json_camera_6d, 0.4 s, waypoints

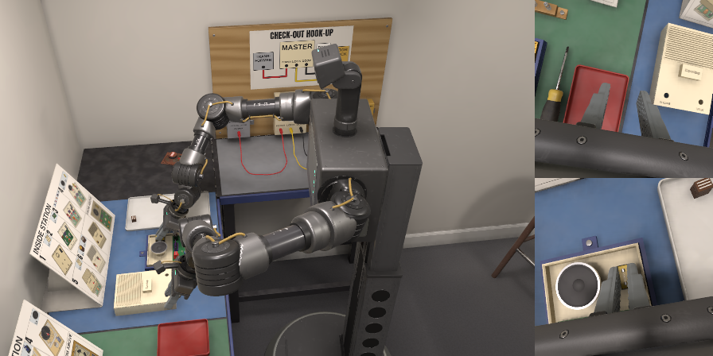R -378 202 1883, -54 69 47, -13 -63 77, 11. L -279 342 1523, -47 72 51, -13 -63 77, 36. Base. Camera 1382, 0 -78 -63
{"right": {"position": [-0.378, 0.202, 1.883], "rotation": [-0.829, -0.355, -0.431, -0.132, -0.625, 0.769], "gripper": 0.011}, "left": {"position": [-0.279, 0.342, 1.523], "rotation": [-0.872, -0.293, -0.393, -0.135, -0.628, 0.767], "gripper": 0.036}, "base": [0.000, 0.000, 0.000]}

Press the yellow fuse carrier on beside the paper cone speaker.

{"right": {"position": [-0.378, 0.199, 1.881], "rotation": [-0.837, -0.345, -0.426, -0.134, -0.624, 0.770], "gripper": 0.000}, "left": {"position": [-0.281, 0.343, 1.524], "rotation": [-0.873, -0.291, -0.391, -0.135, -0.627, 0.767], "gripper": 0.036}, "base": [0.000, 0.000, 0.000]}
